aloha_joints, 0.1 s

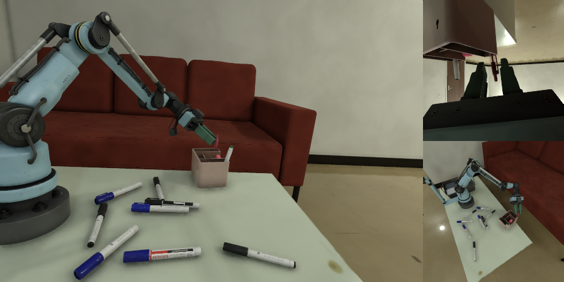R joints -56 43 128 -55 84 76, 417 310 116, 74 -36 -57, 35 93 -14, 27. Camera 336 -458 320, 10 96 -26, 99 -8 7
[-0.983, 0.751, 2.241, -0.963, 1.465, 1.329, 0.28]

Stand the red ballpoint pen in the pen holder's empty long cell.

[-1.019, 0.684, 2.168, -0.965, 1.495, 1.350, 0.28]
